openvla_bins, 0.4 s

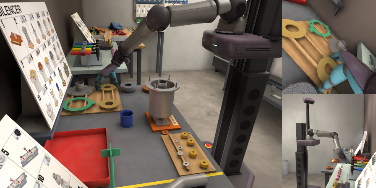R -192 -40 1144, -2 90 43, -90 17 -41, 96, tips 15 -12 123, 21 106 124, 4 106 125, -13 107 121, -28 104 102. Base. Camera 469, 2 -91 -42

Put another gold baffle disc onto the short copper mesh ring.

128 128 128 128 128 128 243 128 134 129 128 123 129 128 122 128 128 122 128 128 124 130 128 128 128
